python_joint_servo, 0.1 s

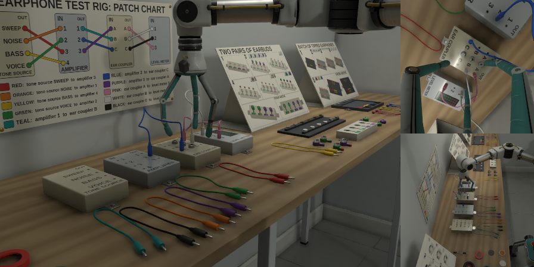R joints 101 35 -94 73 93 -89 38, 734 -262 70, 0 0 -100, 100 0 0, 100, tips 0 -56 199, 49 28 200, -48 28 199. Torso joints 260. Base. Camera 68 509 318, 62 -75 -25, -77 -63 0
arm.servo_j([1.757, 0.612, -1.642, 1.268, 1.630, -1.557, 0.658])
arm.gripper.move(0.100)
arm.move_thumb(0.000, -0.056, 0.199)
arm.move_index(0.049, 0.028, 0.200)
arm.move_middle(-0.048, 0.028, 0.199)
torso.move(0.260)
base.move(0.000, 0.000, 0.000)

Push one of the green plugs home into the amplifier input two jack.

arm.servo_j([1.766, 0.609, -1.637, 1.261, 1.635, -1.570, 0.655])
arm.move_middle(-0.049, 0.028, 0.199)
base.move(0.000, 0.000, -0.001)
